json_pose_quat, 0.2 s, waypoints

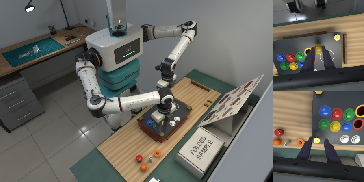R 519 -130 911, 0 0 -100, 12 99 0, 40. L 393 61 925, -1 1 -100, 1 100 1, 23. Base. Camera 813 -588 1681, -54 51 -67, 72 70 -4
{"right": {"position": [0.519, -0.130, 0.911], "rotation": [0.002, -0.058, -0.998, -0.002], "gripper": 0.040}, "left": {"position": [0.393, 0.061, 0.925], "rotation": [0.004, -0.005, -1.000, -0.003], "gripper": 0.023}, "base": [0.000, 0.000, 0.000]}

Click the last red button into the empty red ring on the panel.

{"right": {"position": [0.517, -0.180, 0.904], "rotation": [0.002, -0.054, -0.999, -0.002]}, "left": {"position": [0.414, 0.028, 0.918], "rotation": [-0.001, -0.005, -1.000, 0.001], "gripper": 0.000}}
